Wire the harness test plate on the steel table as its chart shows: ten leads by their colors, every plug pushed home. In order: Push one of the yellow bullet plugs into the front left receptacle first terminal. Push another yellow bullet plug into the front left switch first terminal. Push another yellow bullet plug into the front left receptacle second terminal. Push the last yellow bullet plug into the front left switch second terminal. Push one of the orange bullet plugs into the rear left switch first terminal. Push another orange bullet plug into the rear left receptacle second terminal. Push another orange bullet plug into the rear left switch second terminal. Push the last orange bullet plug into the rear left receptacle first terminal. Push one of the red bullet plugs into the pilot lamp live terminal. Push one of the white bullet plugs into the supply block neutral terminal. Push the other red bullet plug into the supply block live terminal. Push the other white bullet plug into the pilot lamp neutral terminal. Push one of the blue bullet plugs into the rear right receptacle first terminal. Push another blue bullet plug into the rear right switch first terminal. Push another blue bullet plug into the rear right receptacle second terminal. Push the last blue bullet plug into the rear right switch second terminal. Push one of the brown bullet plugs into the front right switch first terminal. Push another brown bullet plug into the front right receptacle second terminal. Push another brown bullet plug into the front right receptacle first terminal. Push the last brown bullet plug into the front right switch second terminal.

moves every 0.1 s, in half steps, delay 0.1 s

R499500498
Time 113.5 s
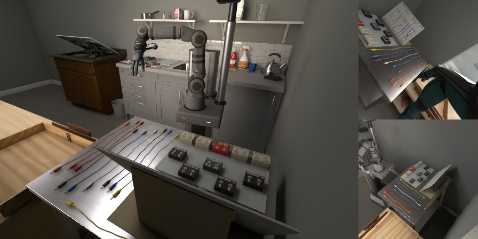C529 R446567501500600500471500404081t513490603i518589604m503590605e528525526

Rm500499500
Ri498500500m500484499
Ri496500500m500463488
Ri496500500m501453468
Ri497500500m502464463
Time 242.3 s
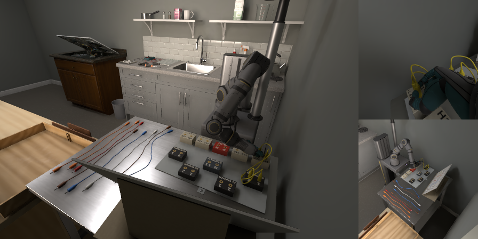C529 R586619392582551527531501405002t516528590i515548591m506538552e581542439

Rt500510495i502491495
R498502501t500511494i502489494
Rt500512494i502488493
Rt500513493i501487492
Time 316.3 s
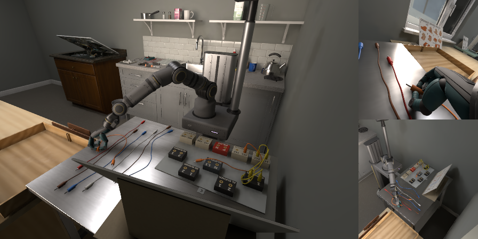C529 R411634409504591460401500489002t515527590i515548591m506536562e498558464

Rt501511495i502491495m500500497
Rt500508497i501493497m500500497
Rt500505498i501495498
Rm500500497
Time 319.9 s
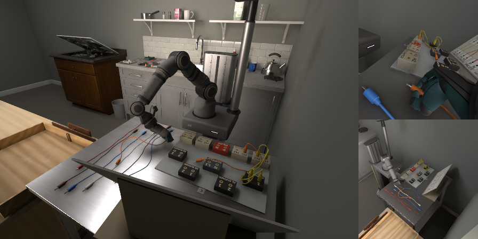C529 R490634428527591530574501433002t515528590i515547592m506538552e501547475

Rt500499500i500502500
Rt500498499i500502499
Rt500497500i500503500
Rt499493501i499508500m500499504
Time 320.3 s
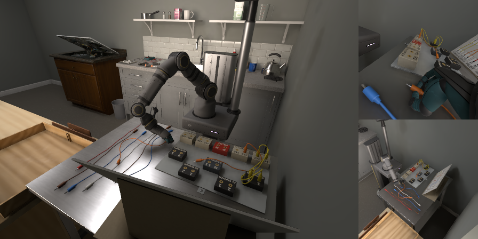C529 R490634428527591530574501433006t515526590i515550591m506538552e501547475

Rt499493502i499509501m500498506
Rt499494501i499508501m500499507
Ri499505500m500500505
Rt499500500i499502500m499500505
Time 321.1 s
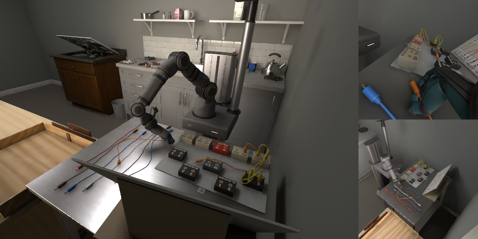C529 R490634428527591530574501433002t515528588i516549588m505536560e501547475

Rt500494503i498508504m500500502
Rt500492503i498509504m500500502
Rt500490503i498511504
Ri499506502m500500501
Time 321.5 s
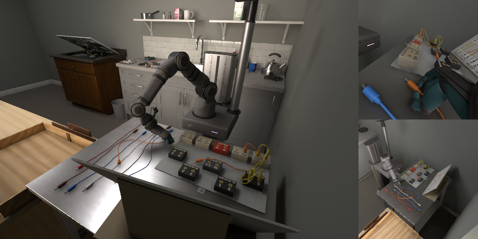C529 R490634428527592530574501433010t515523590i514556591m505536561e501547475

Rt499495501m500500501
hold
hold
Rt499499500
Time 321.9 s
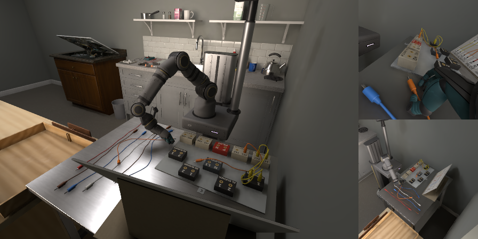C529 R490634428527592530574501433015t515520591i514557592m505536562e501546475

Rt499500500
hold
Rt499501499
Rt499502499i499501501
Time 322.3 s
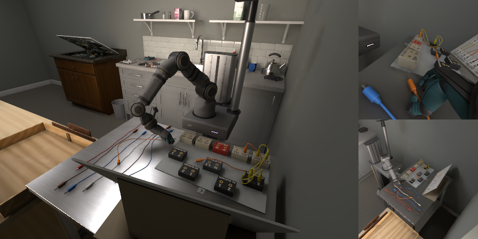C529 R490634428527592530574501433014t514520591i514557592m505536562e501546475

hold
Rt500502500
Ri500501501
hold
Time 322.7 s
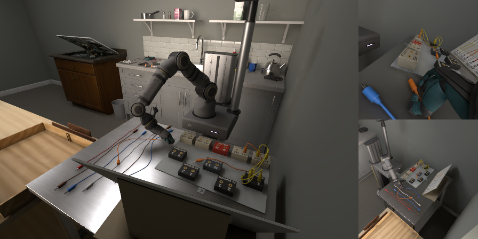C529 R490634428527592530574500433012t514522590i514557592m505536562e501547475

hold
Rt501500500
hold
Ri499500501
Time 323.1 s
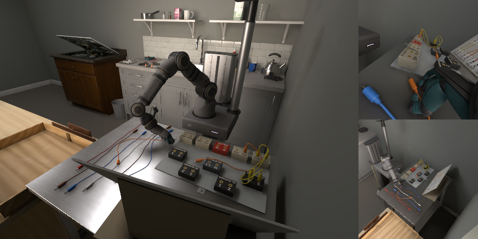C529 R490634428527592530574500433012t514522590i514557592m505536562e501547475

hold
hold
hold
hold
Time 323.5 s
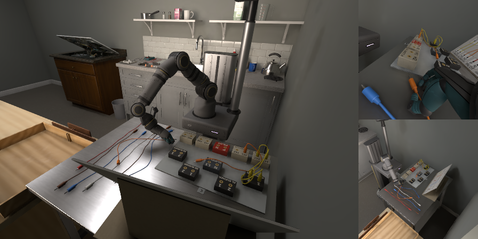C529 R490634428527592530574500433012t515522590i514557592m505536562e501547475

hold
hold
hold
R498488501
R498468501
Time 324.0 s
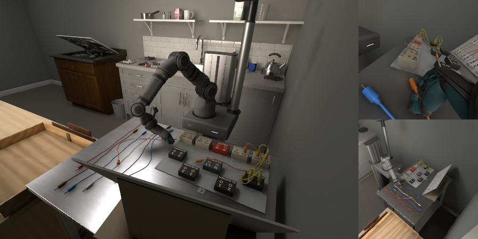C529 R490634428527592530574500433012t515522590i514557592m505536562e501546475

R500432500
R500400500i500499499
R500388500503506500500
R500396500507512503500
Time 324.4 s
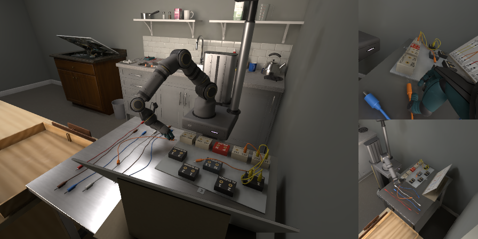C529 R490621428527592530573501432012t515522590i514557592m505536562e505541478

R500424500511522505500
R502454499515530507500
R503480500521542509500
R504492499527552513500
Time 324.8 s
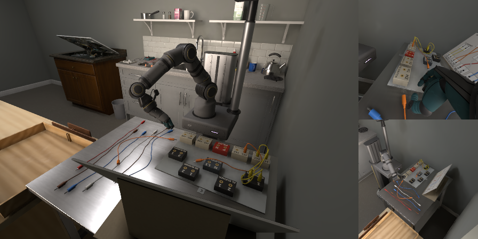C529 R490611428528591532565507424012t515522590i514556592m505536562e511537480

R503498498532564517500
R503500500537574520500
R503500500544584523500
R503500500548596525500
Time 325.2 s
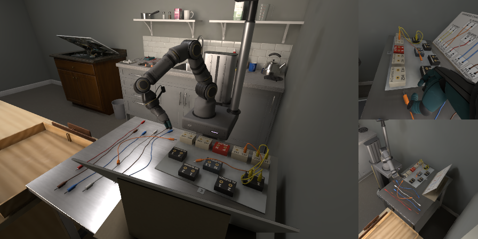C529 R491611429533586539528530409012t515522590i514556592m505536562e518532483

R504500499553604529500
R506500501554612530500
R504500502558616532500
R504500502558618532500
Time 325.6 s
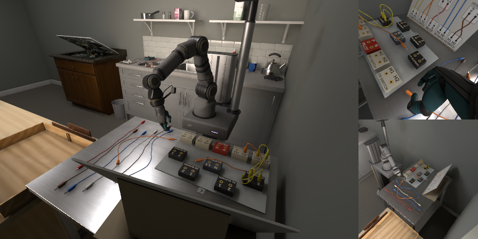C529 R492611429543580541469556423012t515522590i514556592m505536562e526529485

R506500501558618532500
R504500502558618532500
R504500502559620534500
R505500504559620534500
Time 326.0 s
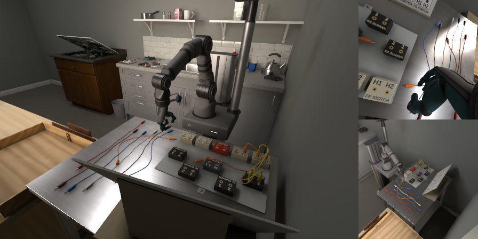C529 R493611429554577535428563471012t515522590i514556592m505536562e529530481

R505500504559618534500
R506500505558616532500
R505500504557612531500
R508500504554606527500
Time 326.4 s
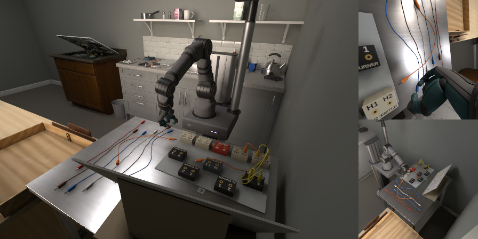C529 R495611430559578521425544549012t515522590i514556592m505536562e527534472

R507500503549596527500
R507500503544586523500
R505500504538574519500
R504502502533564515500
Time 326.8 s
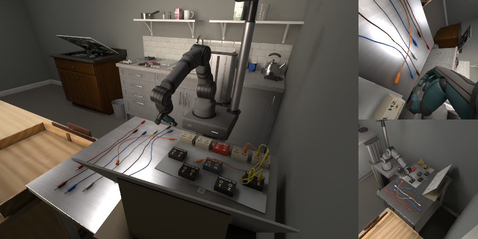C529 R496611430557581513452520585012t515522590i514556592m505536562e524540463

R502512503527552513500
R503526500521542512500
R501546502516530508500
R501558502511520505500
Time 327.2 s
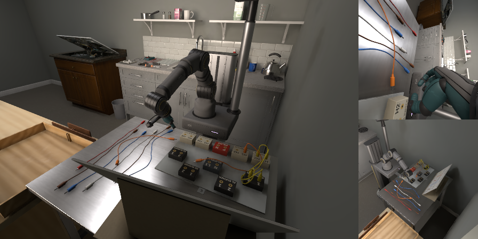C529 R496614430553584509480503598012t515522590i514556592m505536562e523544459

R501556502
R500544500501506502500
R500526500
hold
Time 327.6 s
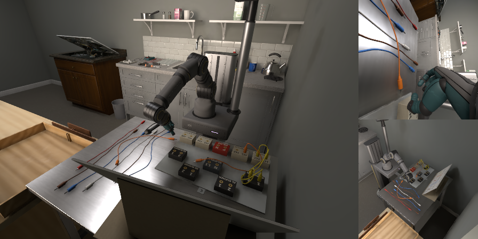C529 R497622430552585508485500599012t515522590i514556592m505536562e521547456

R498504501500500500500
hold
hold
hold
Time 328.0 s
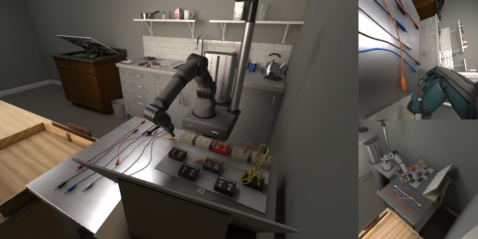C529 R496623430552585508485500599012t515522590i514556592m505536562e521547456

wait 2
R497508502499514496500
R494516505500530490500
R490532510500552483500
R488544511499562478500
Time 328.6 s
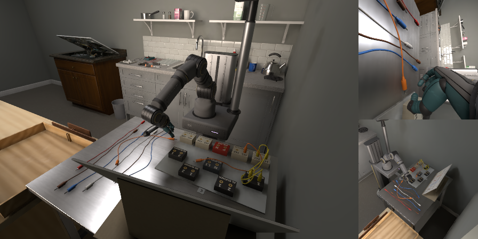C529 R496626430558582499502500600012t515522590i514556592m505536562e518549456

R490548510497550482500
R493544507497530490500t500502500i500497500
R497532502t500505500i501495500
R500522500i501495500
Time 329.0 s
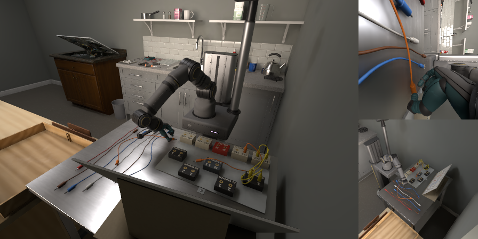C529 R495632431561578487520500598007t515525590i515553592m505536562e513553456

R500512500i501495500
Ri500495500
R500504500500500500500t500501500i500495500
R499504498t500502500i501495500
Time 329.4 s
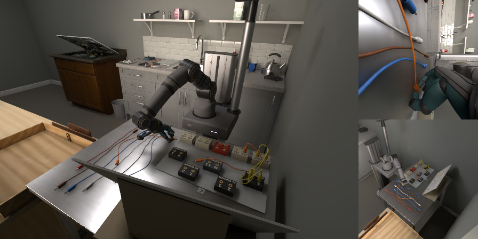C529 R495633431561578487520500598003t515527590i515549592m505536562e513553455

Rt500501499i500498499
Rt501507497i502493496m500500498
Rt502512493i503488492m500500497
Rt502513493i503487492
Rt502514493i503486492m500500497
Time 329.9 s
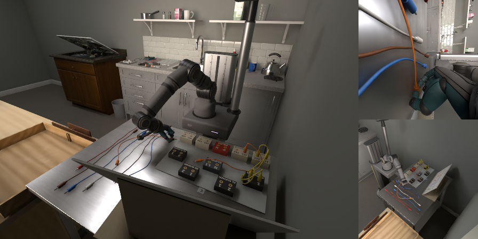C529 R495633431561578487520500598002t515528590i515549591m505536560e513553455

hold
Rm500500497
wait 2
Rm500500498e509504491
Re516508484
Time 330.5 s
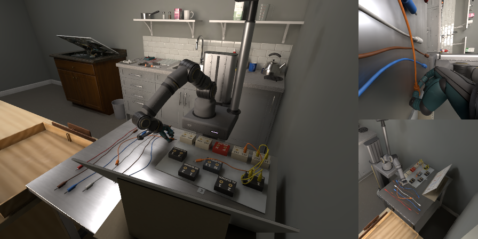C529 R495633431561578487520500598002t515528590i515549591m506537555e513553455

R499496498
R499480498500498503500m500501498
R502448499497496510500
R503402500492490523500t501511494i502489494
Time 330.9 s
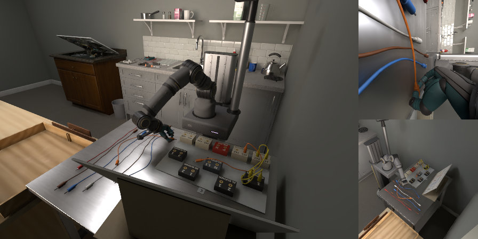C529 R495629431559579487519502598002t515528590i515548591m506537553e516552454

R506350501484480543500t500506497i501494497m500501499
R508298501478470565500
R510262503472462587500t501507497i499492496
R512242503467454605500t502509496i501491495
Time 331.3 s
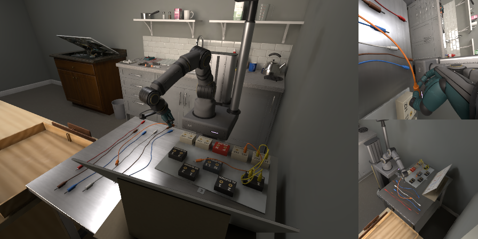C529 R495598431530594483500518598003t514528590i515548592m505538552e530535469

R510252503462448618500t502510495i502490494
R500282497460446625500t502512494i503488493
R482328486458446626500t502513493i503487492
R460378472458446626500t502514492i503487491
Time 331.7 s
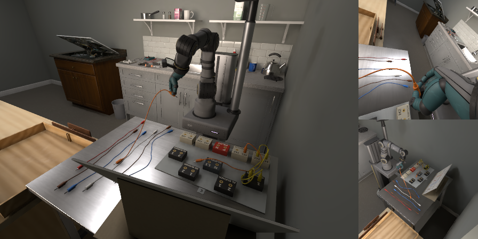C529 R494567430480592466462525589002t515528590i515548592m505538552e539525498

R441424456462450618500
R426458442466456603500
R418480434474464580500
R415488433482472557500
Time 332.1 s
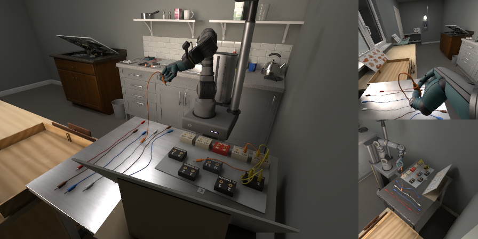C529 R480556421444556439429507571002t515529590i515547591m505538552e540526509

R421490438490482537500
R435488451
R450478465497494510500
R468460479498494504500
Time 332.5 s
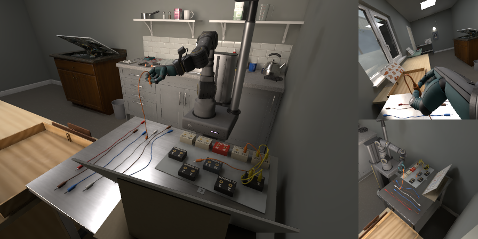C529 R471554413442548434425500566002t515529590i515547591m505538552e540525503

R479436488498492501500
R489408491498488501500t501512494i502488493
R491390487500480500500t501511495i502490494
R491380477500472500500i502489493
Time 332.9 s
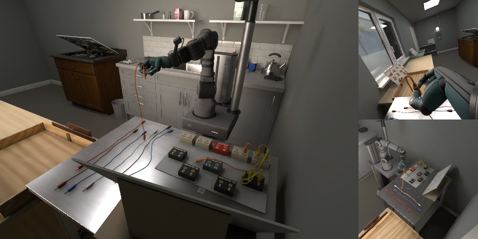C529 R469539411447547430420500560001t514529589i518547591m505538552e540525503

R490390465500466500500t502512494i501488492
R488410452498460501500t503513493i501487491
R485438442498456501500
R483464436498452501500i503487492
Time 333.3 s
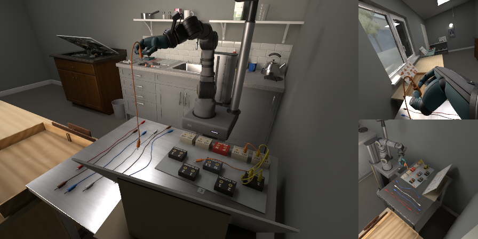C529 R468526404461548421410501544002t515529590i516547591m505538552e539525501

R483484431498454501500
R483496428498458501500
R486510429498464501500
R487530428498470501500
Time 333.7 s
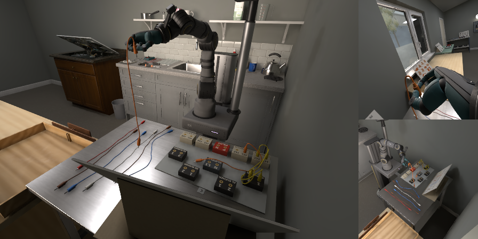C529 R466524393481547414402500522002t515529590i515547591m505538552e538526495

R489558434498478501500
R491588443500484500500
R496610456t501512494i502488493
R501620470t501508497i502492496
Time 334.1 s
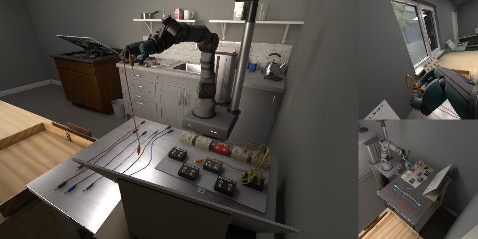C529 R465538383490547412401500511002t515529590i516547591m505538552e537527489

R514610478500496500500t501505498i501495497
R534586483500492500500t501505498
R568560481500484500500t501506497i500494496
R604540477500476500500t501508496i501492495
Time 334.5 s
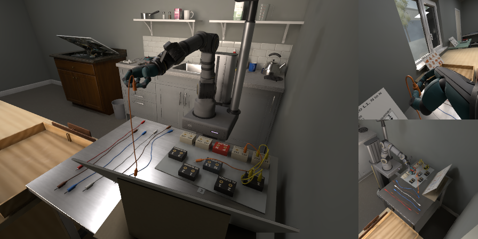C529 R472552379494547412400500506002t515528590i516548591m505538552e538527488

R634536470500468500500t501509495i501491494
R652544465500460500500t502511495i502489494
R657556461500452500500t501509496i502491495
R648564460500444497500
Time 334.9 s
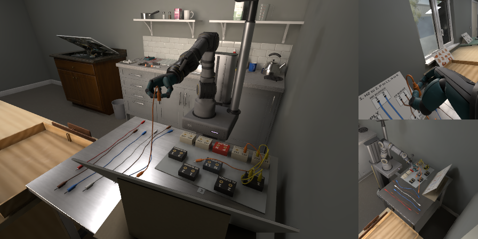C529 R496559374513547413401499485002t516528590i515548591m505538552e539526493

R626560463500444497500
R594550469502452499500t501511495i502489494
R567538476502464499500t501512494i502488492
R548530481500472500500t501514493i502487491
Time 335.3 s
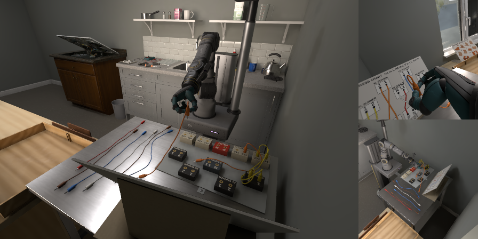C529 R511566369534547419408500462002t515528590i516547592m505538552e540526492

R542526482499476498500t501510495i502490494
R539524482498478501500t500505498i500494497e512504476
R562542473498472501500t501505498
R599572456500464500500
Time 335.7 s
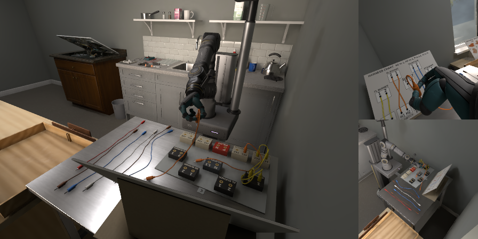C529 R521572366546547425415500448002t515528590i515547592m505538552e541527488

R627610443500458500500i501494496
R633642439499460498500
R616662446499466498500t501507497i502493496
R591664459497474500500t501509496i502491495e569574384
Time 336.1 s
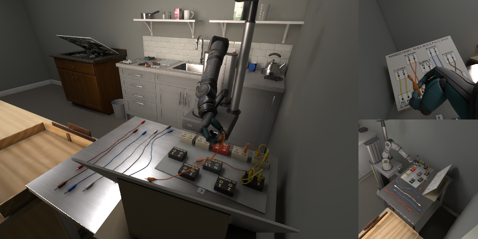C529 R542594357561547437428500430002t516528590i516547592m505538552e550532472

R559652472500482500500t501510495i502490494e557576402
R532628487500490500500t501512494i502489492
R514598495t500507496i500492495
R503566500t500505498i501494497
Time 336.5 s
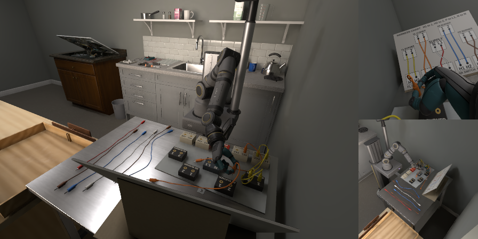C529 R548613355565547441433500426002t516528590i515547591m505538552e558543458

R498540501
hold
hold
hold
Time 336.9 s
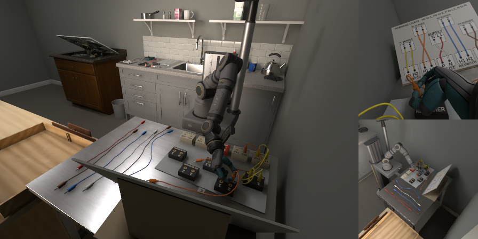C529 R548618355565547440432500426003t515528590i516547592m505538552e559546456

hold
hold
hold
hold
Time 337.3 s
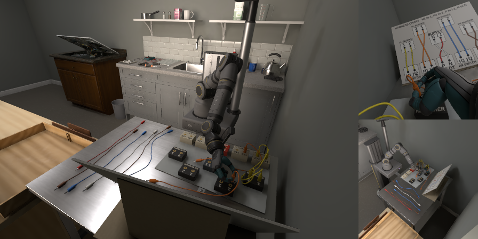C529 R548618355565547441432500426003t515528590i516547592m505538552e559546456

hold
R496506501495500496500
R493514500491500491500
R493518500
R496516501
